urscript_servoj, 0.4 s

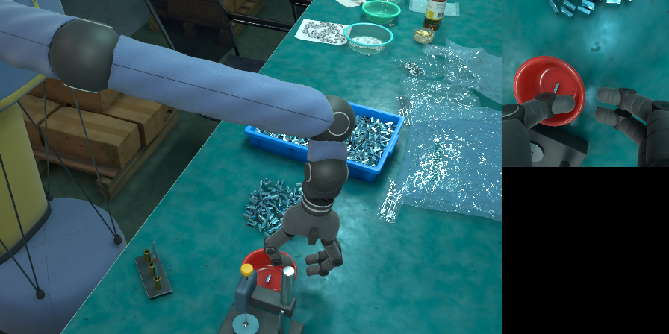R joints 97 15 -125 48 -77 28 102, 992 -263 53, -11 -4 -99, 93 34 -12, 28, tips 0 -26 159, 15 24 161, -15 24 160. Torso joints 619. Camera 1170 -1036 978, -27 72 -64, 93 37 2
servoj([1.6974, 0.2685, -2.1765, 0.8330, -1.3391, 0.4896, 1.7730])
rq_move(209)
set_thumb([0.000, -0.026, 0.159])
set_index([0.015, 0.024, 0.161])
set_middle([-0.015, 0.024, 0.160])
set_torso([0.619])

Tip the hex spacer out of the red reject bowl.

servoj([1.6769, 0.2913, -2.1711, 0.8730, -1.3054, 0.4609, 1.8028])
set_index([0.015, 0.024, 0.160])
